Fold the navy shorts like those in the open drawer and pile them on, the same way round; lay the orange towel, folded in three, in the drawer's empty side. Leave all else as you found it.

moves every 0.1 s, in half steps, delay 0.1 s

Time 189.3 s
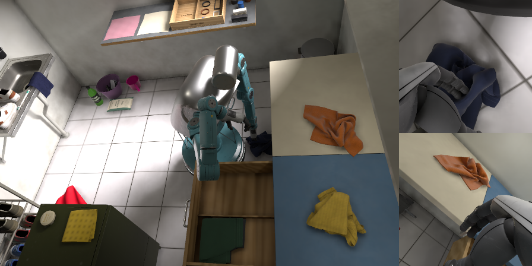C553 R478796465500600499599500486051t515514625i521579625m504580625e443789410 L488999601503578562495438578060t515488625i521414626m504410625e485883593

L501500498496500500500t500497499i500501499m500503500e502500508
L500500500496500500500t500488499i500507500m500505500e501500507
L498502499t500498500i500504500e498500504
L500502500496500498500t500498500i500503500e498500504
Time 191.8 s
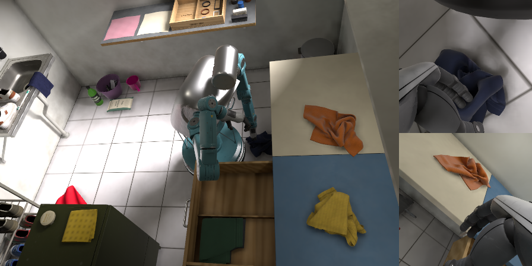C553 R478796465500600499599500486051t515514625i521579625m504580625e442789410 L487999600504585553495447585035t515478624i521428626m504428626e484883596

Lt500497500i500503500m500503500e498500487
L497500501497500501500t500494499i500505499m500503499
L501500498496500500500t501483496i500511497m500506498
Lt500498500i500504500m500504500
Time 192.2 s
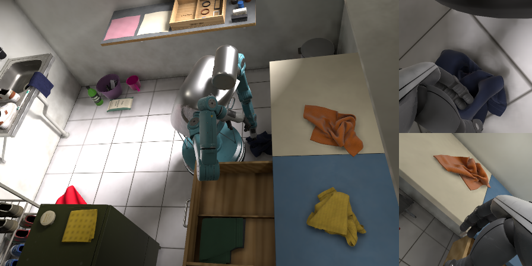C553 R478796465500600499599500486051t515514625i521579625m504580625e443789410 L488999599504586551495449586025t515473624i521433625m504431625e484883595

L501500498496500498500i500499501m500501501e499500502
Lt500498500i500501500m500501500e498500499
L498500499497500501500t500502501i500500501m500501500
L498500499497500501500t500498501i500503500m500505500
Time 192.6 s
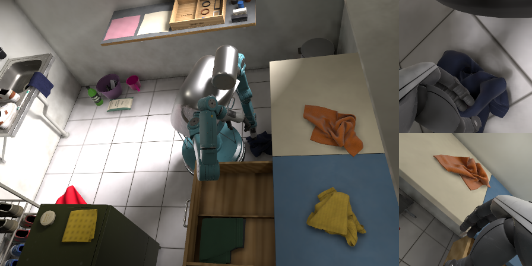C553 R478796465500600499599500486051t515514625i521579625m504580625e443789410 L488999599504587549494451587019t515469623i521437625m504434625e484883595

L501500498496500500500t500500502i500502501m500504501
Lt500497501i500504500m500504500
L501500498497500501500t500496499i500503499e503500495
L499500497497500501500t501487496i500509497m500505498e502500492
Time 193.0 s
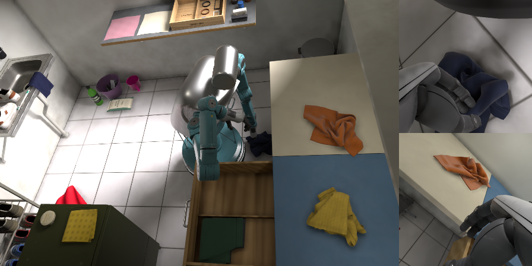C553 R478796465500600499599500486051t515514625i521579625m504580625e443789410 L488999599504588547495453588012t515467625i521441625m504439625e484883595

L499500497496500498500t500497500i500502500m500502500e499500497
L498498499496500498500t500499500e499500502
Lt501489496i499506498m500504499e499500502
L501500498497500501500t499499501i500502501m500504500
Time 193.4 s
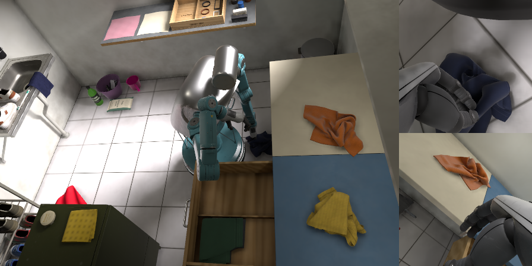C553 R478796465500600499599500486051t515514625i521579625m504580625e442789410 L488999598505589545494455589004t516461624i521444625m504441625e484883595

Li500502501m500504500
Lt499502502i501502501m500503501
Lt500497501i500506500m500504501
Lt500495500i500506499m500505500
